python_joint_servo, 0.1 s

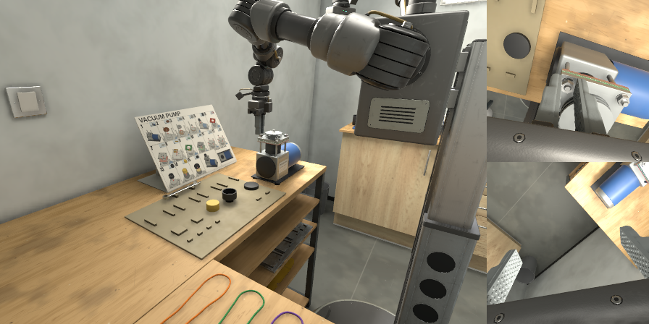R joints 170 37 -125 120 -83 60 -172, 338 -303 532, 0 0 -100, 53 85 1, 110. L joints 110 -5 -117 86 -63 21 4, 519 -11 201, 0 0 -100, 4 -100 0, 15. Torso joints 822. Base. Camera -8 886 444, 53 -78 -34, -83 -56 0
right.servo_j([2.961, 0.652, -2.188, 2.089, -1.448, 1.050, -3.003])
right.gripper.move(0.110)
left.servo_j([1.913, -0.089, -2.038, 1.500, -1.095, 0.368, 0.068])
left.gripper.move(0.015)
torso.move(0.822)
base.move(0.000, 0.000, 0.000)

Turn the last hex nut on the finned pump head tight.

right.servo_j([2.964, 0.651, -2.190, 2.086, -1.452, 1.053, -3.009])
left.servo_j([1.873, -0.066, -1.963, 1.496, -1.183, 0.327, 0.612])
torso.move(0.820)
